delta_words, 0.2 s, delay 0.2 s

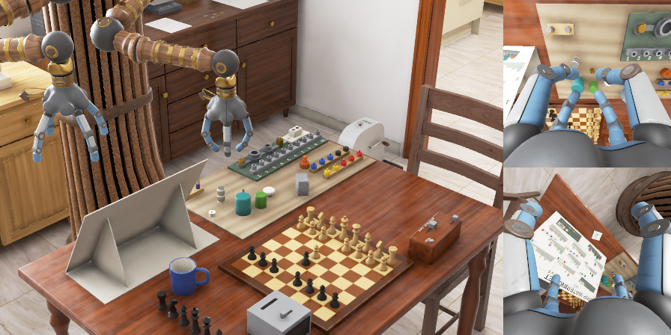R -509 953 1826, 0 100 0, 70 0 72, 195, tips 0 -110 179, 109 0 179, 0 109 179, -109 0 179. L -83 1097 2071, 0 100 1, -2 -1 100, 49, tips 0 35 179, 35 0 179, 0 -34 179, -34 0 179. Base. Camera 2042, 0 49 87, 100 1 0

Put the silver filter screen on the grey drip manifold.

R right 0 tipaway 0t500500500i500500500m500500500r500500500 L left 24 down 80 near 30 tipaway 0 open 1t500500500i500500501m500500500r499500501 B500500500
